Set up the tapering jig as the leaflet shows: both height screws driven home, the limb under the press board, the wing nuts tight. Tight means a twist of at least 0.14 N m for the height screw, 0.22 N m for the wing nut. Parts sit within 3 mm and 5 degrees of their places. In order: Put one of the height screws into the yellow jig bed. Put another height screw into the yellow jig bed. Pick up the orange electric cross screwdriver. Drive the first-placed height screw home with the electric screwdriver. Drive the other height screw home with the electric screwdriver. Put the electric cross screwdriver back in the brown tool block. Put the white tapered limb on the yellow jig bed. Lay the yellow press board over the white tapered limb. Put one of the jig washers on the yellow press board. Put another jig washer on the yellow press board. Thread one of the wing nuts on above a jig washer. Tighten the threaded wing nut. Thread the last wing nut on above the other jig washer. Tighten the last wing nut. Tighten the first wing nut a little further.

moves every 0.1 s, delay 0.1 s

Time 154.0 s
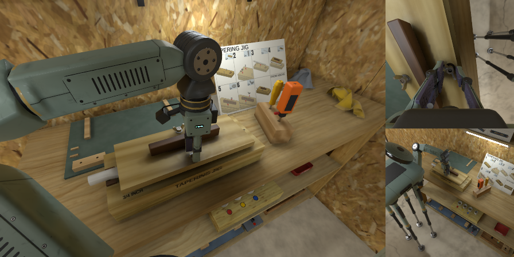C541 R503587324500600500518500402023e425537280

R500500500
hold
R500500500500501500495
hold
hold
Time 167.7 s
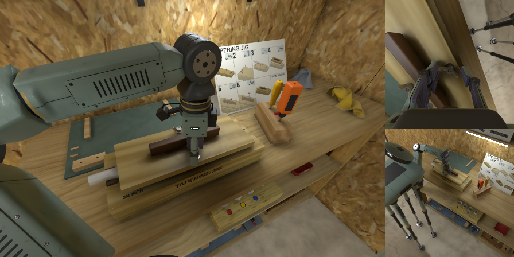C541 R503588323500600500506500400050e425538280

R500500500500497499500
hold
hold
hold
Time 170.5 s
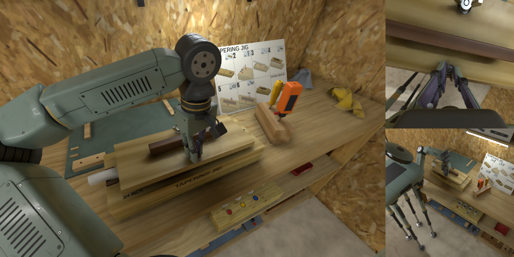C541 R503588324500600500591500542015e423552290

R500500499500561500500e500501501
R500500499500561500500e499504502
R500500499500562500500e500507504
R500500499500557500517e500508505
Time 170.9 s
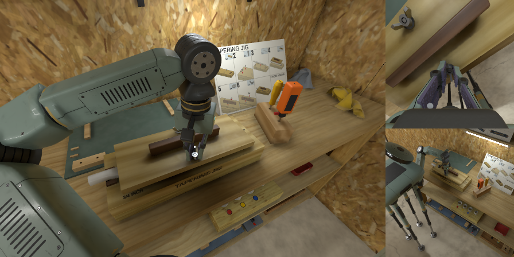C541 R503589323500600500594500467015e423553290

R499500499500537500500
R500500500
R500500500500502500500
R500500500
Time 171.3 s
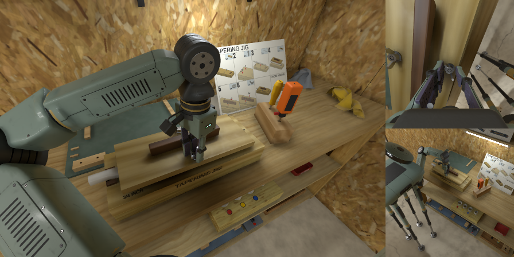C541 R503589323500600500563500422031e423556292

hold
R500500500500496500518
R500500500500477500500e499485490
R500500500500456500500
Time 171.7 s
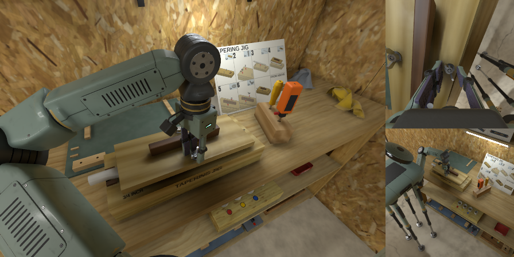C541 R503589323500600500564500423033e423555292

R500500500500446500500e502467478
R500500501500443500500e503475483
R501500501500443500500e502487491
R501500501500444499500e501496497
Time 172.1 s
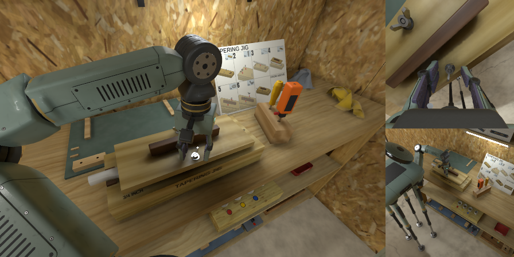C541 R503589324500600500599500485050e424544285

R500500500500443499500e499502500
R499499500500444500500e499505503
R500500500500444500500e500504503
R500500501500443500500e500500500
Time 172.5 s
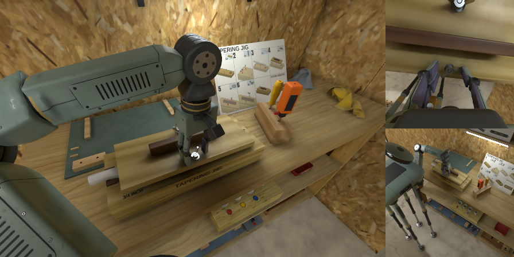C541 R503589324500600500579500562050e424544284

R500500501500442500500e500498499
R499500500500443500500e500500500
R499500500500444500500e499501500
R500500500500445500500e500499499
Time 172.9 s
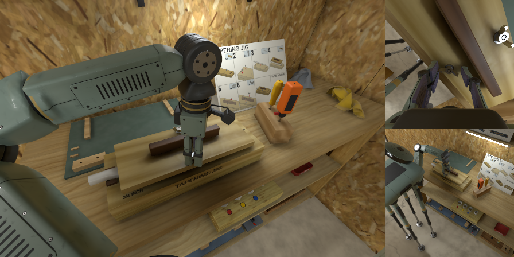C541 R503589324500600500506500600050e424544284

R500500500500444500500e500498498
R500500500500443500500e499500499
R499500500500444500500e499501500
R499500500500444500500e499499498
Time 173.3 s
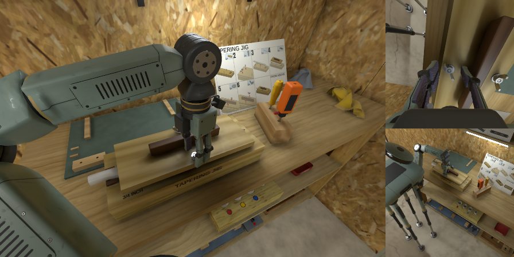C541 R503589324500600500431500572050e424543284

R500500500500443500500e500498498
R500500499500443500500e499500499
R500500499500443500500e499505503
R500500500500444500500e499504502
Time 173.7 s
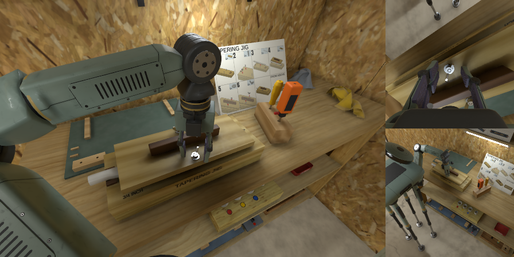C541 R503589324500600500400500498050e424543283

R500500500500444500500e500500500
R500500499500444500500e500497498
R500500499500444500500e499499499
R500500500500444500500e501491493
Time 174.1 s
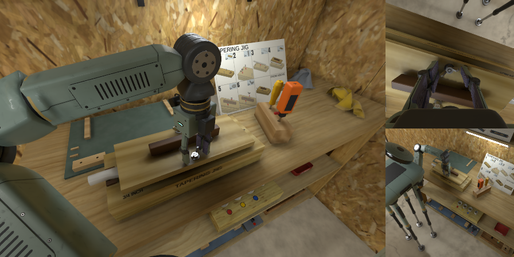C541 R503589324500600500433500426050e423543283

R500500500500443500500e502490493
R501500500500447500461e503487491
R501500500500467499500
R500500500500486499500
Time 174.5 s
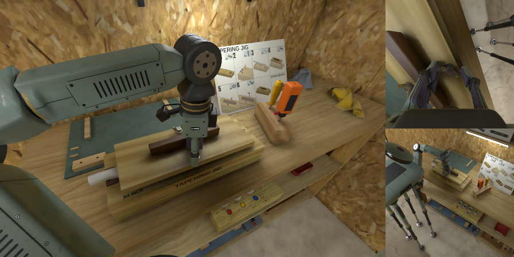C541 R503589323500600500508500400050e424539281

hold
hold
hold
hold
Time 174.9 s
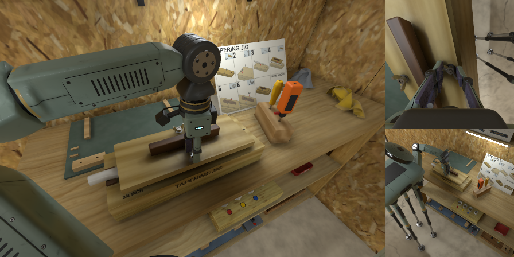C541 R503589324501600501520500402025e425538279

hold
hold
R500499500500521500492
R500499500500541500492e495525519
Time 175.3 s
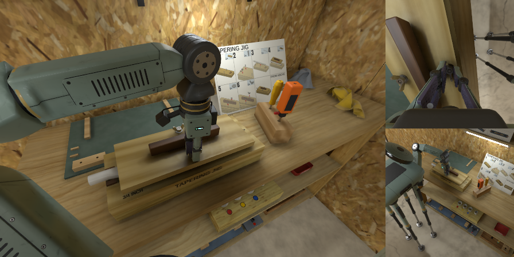C541 R503589323501600500520500402015e424538279

R500499500500551500492
R499500500500551500500
R499500500500550500500e499521514
R499500500500550500500e500514509
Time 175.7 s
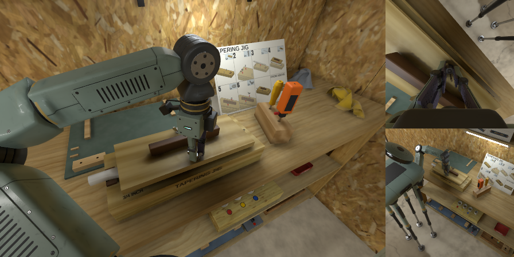C541 R503589323500600500455500410015e423549287

R500500500500550500500e500504503
R500500500501550500500e500498498
R499500500501550500500e500501500
R499500501500550500500e499501500
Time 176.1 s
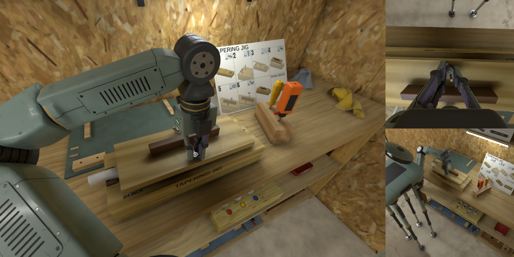C541 R503589324500600500407500464015e423552289

R499500501500551500500e501503503
R500500501500551500500e500502502
R500500501500551500500e500498499
R500500501500550500500e500500500
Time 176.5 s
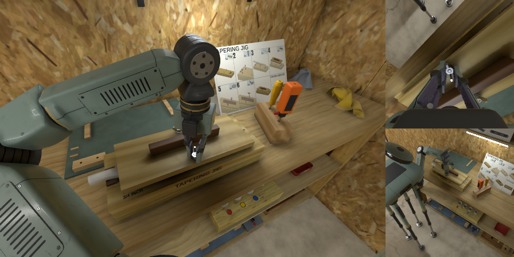C541 R503589324500600500407500536015e423553290

R500500501500551500500e500501501
R500500501500551500500e499497498
R500500501501551500500e499501500
R500500501501552500500e500502501
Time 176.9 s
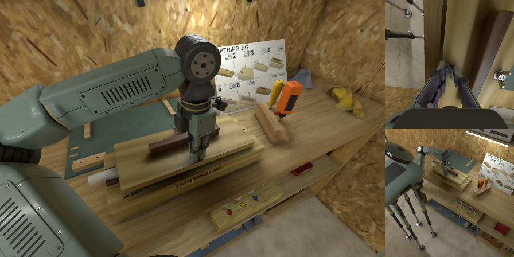C541 R503589324500600500454500589015e423552290

R500500501500552500500e499498498
R500500501500550500500e500503502
R500500501500535500500e500506504
R499500501499520500500e500501501
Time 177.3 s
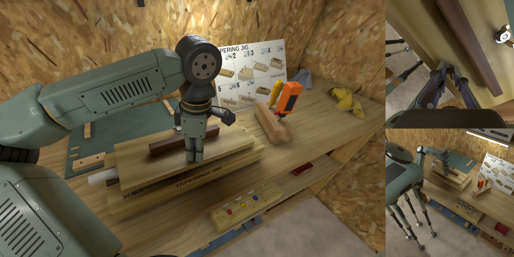C541 R504589324500600501525499597015e423552290

R500500501499512500500e500496498
R500500501500511500500e500497498
R500500502500511500500
R500500502499511500500
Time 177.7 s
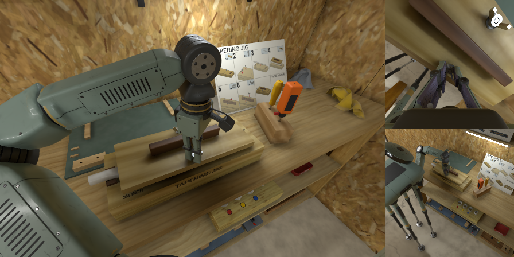C541 R504589323500600501545499589016e423552290

R500500502499511500500
R500500502500511500500
R500500502500511500500e501500501
R501500502500511500500e501495498
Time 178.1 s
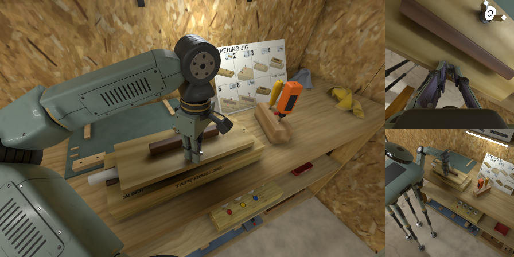C541 R503589323500600500557500582017e423554291

R501500502500511500500e501494498
R501500502500512500500e501496499
R501500502500512500500
R501500502500511500500
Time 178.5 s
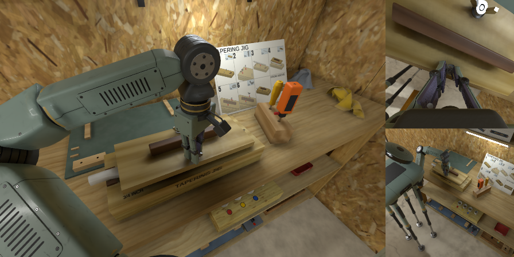C541 R503589323500600500568500574017e423552289

R501500502500511500500
R501500502500511500500
R502500501500511500500e502499502
R502500501500512500500e502495499
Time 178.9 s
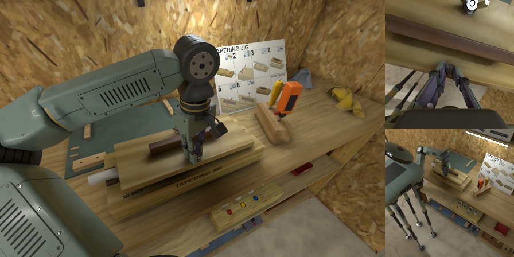C541 R503589323500600500577500564019e423554291

R502500501500512500500e502495499
R502500502500511500500e501495499
R502500502500511500500
R502500501500512500500
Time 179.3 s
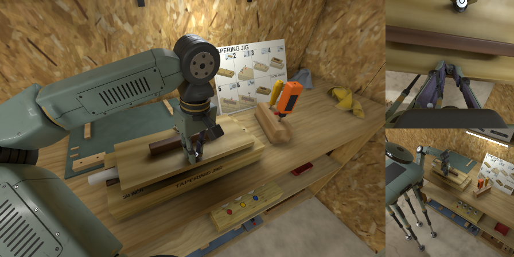C541 R503589323500600500585500553020e423552289

R502500501500512500500
R503500501500511500500
R503500501500511500500e502501503
R503500501500512500500e501496499
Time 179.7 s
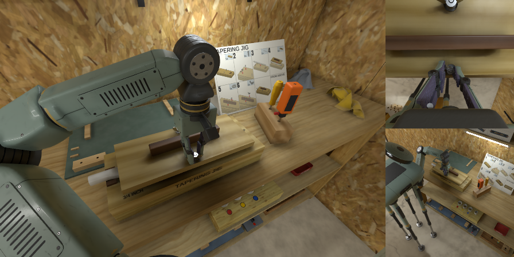C541 R503589323500600500591500541021e423553290

R503500501500512500500e501495498
R501500500500496500500e500502502
hold
hold
